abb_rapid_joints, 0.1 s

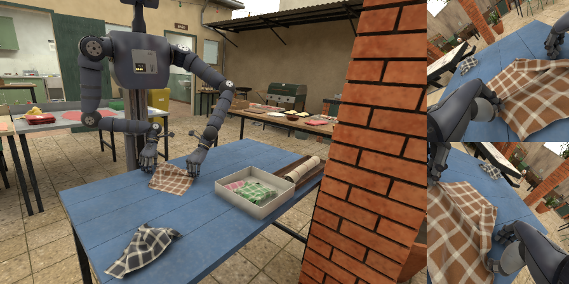R joints -1 11 -71 93 -34 -97 116, 264 -37 16, 7 2 -100, 72 -69 4, 43, tips 16 18 124, 21 76 125, 4 76 125, -13 77 122, -28 78 109. L joints 55 36 -106 80 95 -15 -34, 448 90 39, -8 -8 -99, -43 90 -4, 0, tips 13 -49 121, 21 -46 124, 1 -51 126, -13 -47 122, -27 -49 109. Torso joints 893. Base. Camera 1278 -371 529, -77 55 -32, 56 82 4
T_ROB_R: MoveAbsJ [-1.4,10.7,-71.5,93.3,-34.5,-97.3,116.2], vmax, fine, tool0;
T_ROB_R: g_MoveTo 43.3;
T_ROB_R: Set_thumb [16.2,17.8,124.4];
T_ROB_R: Set_index [21.0,75.9,125.3];
T_ROB_R: Set_middle [4.2,76.3,125.5];
T_ROB_R: Set_ring [-12.7,76.7,121.7];
T_ROB_R: Set_little [-27.7,78.3,108.9];
T_ROB_L: MoveAbsJ [54.7,35.5,-106.1,80.3,95.5,-15.3,-33.5], vmax, fine, tool0;
T_ROB_L: g_MoveTo 0.0;
T_ROB_L: Set_thumb [12.8,-49.0,121.4];
T_ROB_L: Set_index [21.5,-46.1,124.2];
T_ROB_L: Set_middle [1.3,-50.5,125.6];
T_ROB_L: Set_ring [-12.8,-47.3,121.6];
T_ROB_L: Set_little [-27.2,-48.9,109.5];
Set_torso [893.0];
Set_base [0.0,0.0,0.0];

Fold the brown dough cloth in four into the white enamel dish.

T_ROB_R: MoveAbsJ [-1.5,10.7,-71.6,93.0,-34.5,-97.2,116.3], vmax, fine, tool0;
T_ROB_R: g_MoveTo 44.8;
T_ROB_R: Set_thumb [13.3,15.6,124.3];
T_ROB_R: Set_index [21.0,76.0,125.3];
T_ROB_R: Set_ring [-12.6,76.8,121.8];
T_ROB_R: Set_little [-27.6,78.5,108.9];
T_ROB_L: MoveAbsJ [53.9,35.7,-104.4,79.2,97.8,-16.6,-36.9], vmax, fine, tool0;
T_ROB_L: Set_thumb [20.0,-78.9,102.1];
T_ROB_L: Set_index [17.9,-25.6,112.5];
T_ROB_L: Set_middle [5.1,-39.6,119.7];
T_ROB_L: Set_ring [-12.8,-47.7,121.6];
T_ROB_L: Set_little [-27.3,-48.9,109.5];
Set_base [0.1,0.0,0.0];
